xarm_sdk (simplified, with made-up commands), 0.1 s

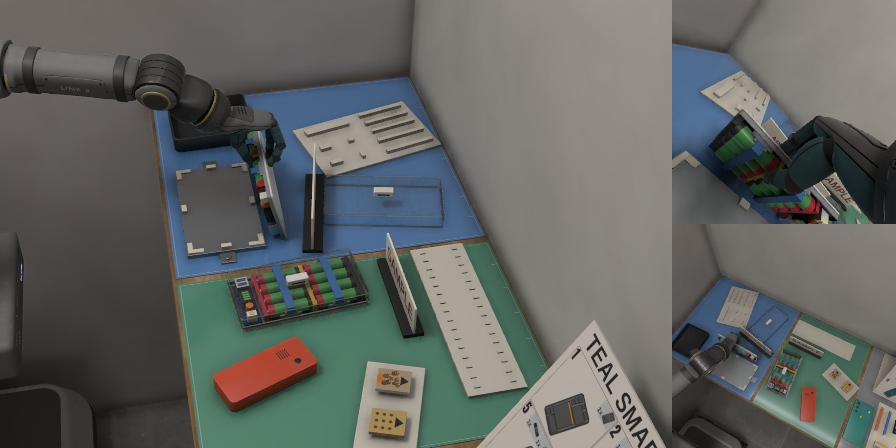R 596 -31 83, 21 0 -98, 98 -1 21, 13, tips 13 19 105, 17 45 106, 4 45 105. Base. Camera 435 -1280 1043, 16 74 -66, 98 -21 1
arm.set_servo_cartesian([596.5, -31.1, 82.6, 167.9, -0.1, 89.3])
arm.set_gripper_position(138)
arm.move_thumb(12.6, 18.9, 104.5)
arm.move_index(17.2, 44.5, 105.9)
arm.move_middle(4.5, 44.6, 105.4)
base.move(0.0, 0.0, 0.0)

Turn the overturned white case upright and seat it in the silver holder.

arm.set_servo_cartesian([596.2, -31.1, 83.9, 167.9, -0.1, 89.3])
arm.set_gripper_position(2)
arm.move_thumb(14.3, 45.0, 96.4)
arm.move_index(16.0, 27.1, 97.5)
arm.move_middle(4.3, 34.8, 99.5)
base.move(-0.1, 0.1, 0.0)
